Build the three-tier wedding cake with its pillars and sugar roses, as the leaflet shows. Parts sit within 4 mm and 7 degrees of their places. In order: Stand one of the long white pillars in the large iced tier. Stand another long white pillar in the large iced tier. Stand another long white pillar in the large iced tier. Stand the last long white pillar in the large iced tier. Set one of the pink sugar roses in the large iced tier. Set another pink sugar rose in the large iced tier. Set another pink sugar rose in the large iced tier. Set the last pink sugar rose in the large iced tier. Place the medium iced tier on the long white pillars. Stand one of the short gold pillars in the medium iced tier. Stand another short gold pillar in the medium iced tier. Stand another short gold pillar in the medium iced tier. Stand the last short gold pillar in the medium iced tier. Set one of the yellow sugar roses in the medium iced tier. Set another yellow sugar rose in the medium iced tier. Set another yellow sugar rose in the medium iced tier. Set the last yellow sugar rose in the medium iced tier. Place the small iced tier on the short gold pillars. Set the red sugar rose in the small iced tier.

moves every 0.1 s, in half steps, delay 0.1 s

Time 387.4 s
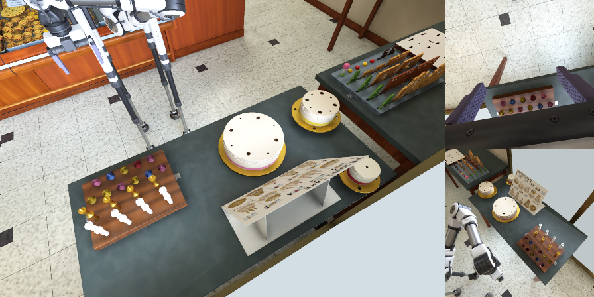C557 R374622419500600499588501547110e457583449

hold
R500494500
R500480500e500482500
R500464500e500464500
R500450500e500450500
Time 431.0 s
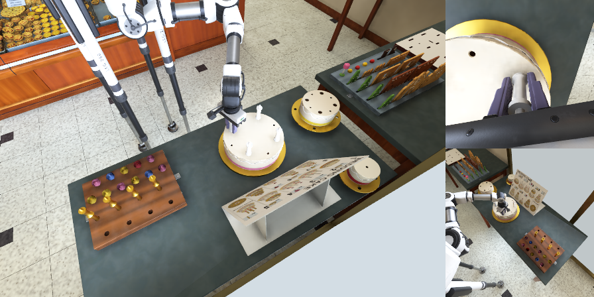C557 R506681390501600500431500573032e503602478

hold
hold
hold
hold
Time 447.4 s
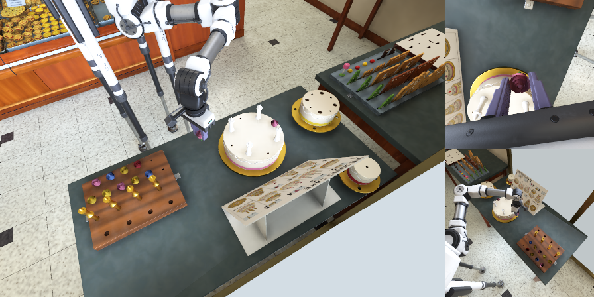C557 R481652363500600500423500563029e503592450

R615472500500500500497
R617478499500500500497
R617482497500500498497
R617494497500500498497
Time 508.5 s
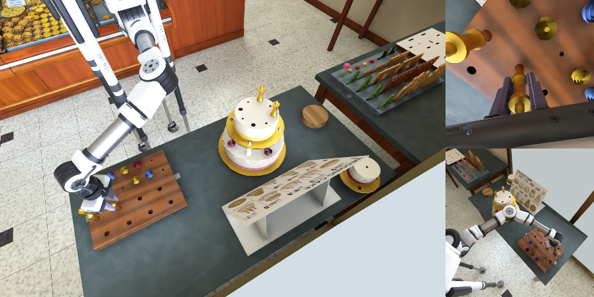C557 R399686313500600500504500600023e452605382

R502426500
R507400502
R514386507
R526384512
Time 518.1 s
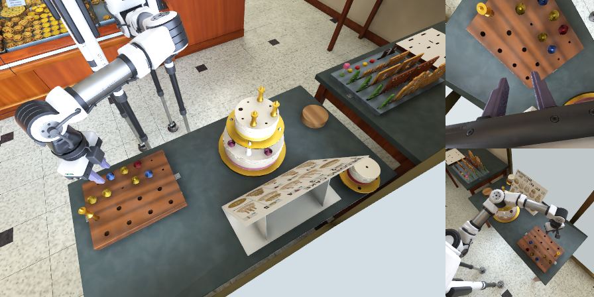C557 R411637317500600500503500600036e464579393

R404546456
R409554459
R414566462
R428580469
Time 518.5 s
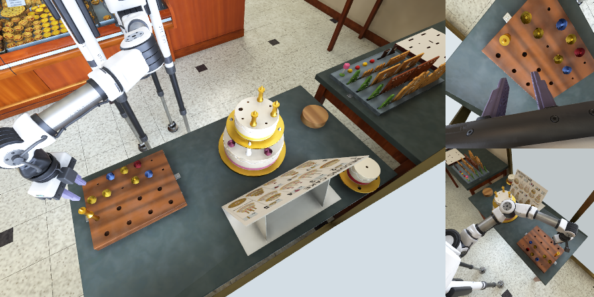C557 R392647308500600500503500600036e447585382

R444590475
R467582484
R483566492
R495536497
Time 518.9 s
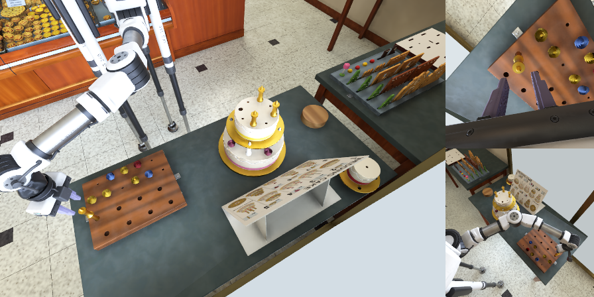C557 R382663303500600500503500600036e435595376

hold
hold
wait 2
R502528501
R502556501
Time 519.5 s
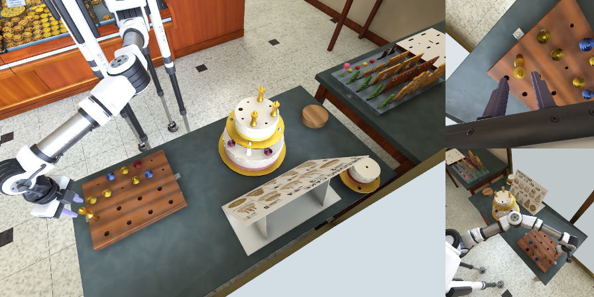C557 R381666303500600500503500600036e434598376

R500580502
R500582500500500500484
R500568500
R500546500
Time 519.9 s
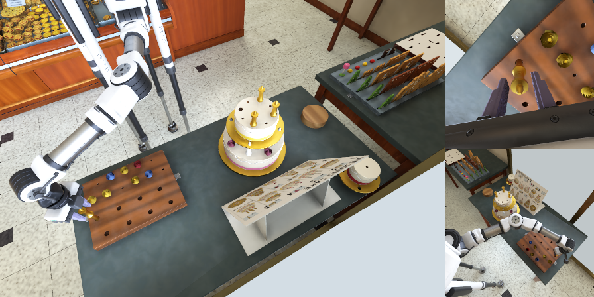C557 R382680303500600500503500600036e434605375

R500522500
hold
hold
R502500500500500500490
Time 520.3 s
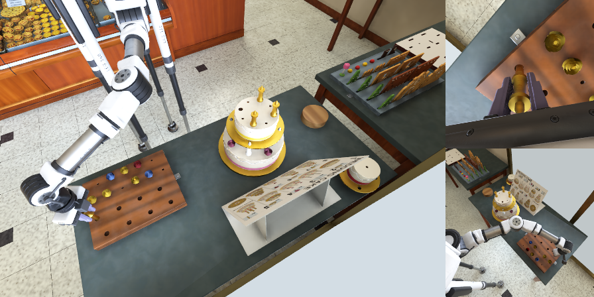C557 R382686303500600500503500600024e433608375

R502500500500500500490
R500500500500500500490
hold
R500486500
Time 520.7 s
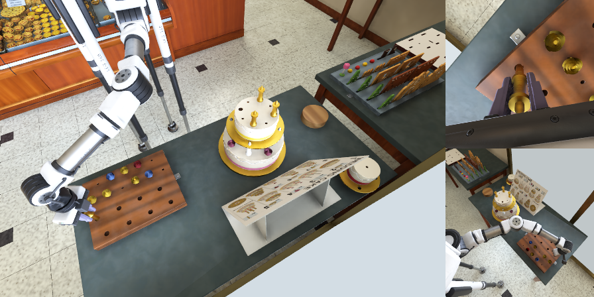C557 R382686303499600500503500600023e433608375

R500462500
R502430500
R505404503500498500500
R512388507
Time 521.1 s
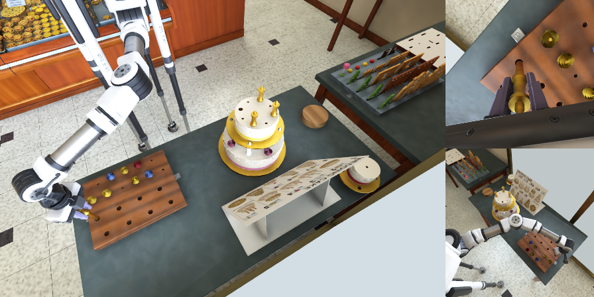C557 R382676303500600499503501600023e434604376

R522386515502498500500e528430514
R536392522502498500500
R549400531500496500500
R562412540
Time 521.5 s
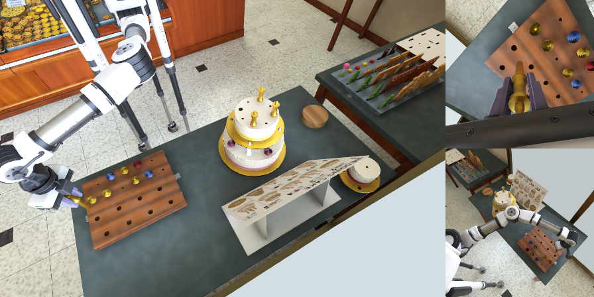C557 R387654307500600500501500600023e440591378

R573424545
R583440551502498500500
R588452556502496500500
R593462559
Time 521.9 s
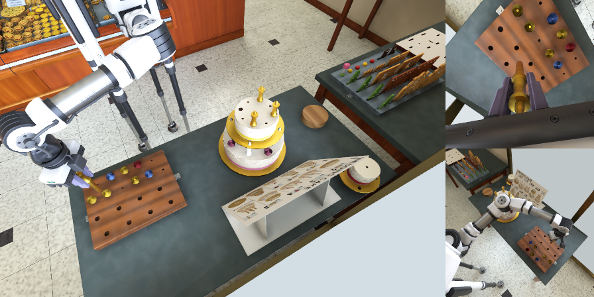C557 R403640317500600499500501600023e455581387

R596472560502498501500
R596480562502498501500
R598484562
R598486562500498500500
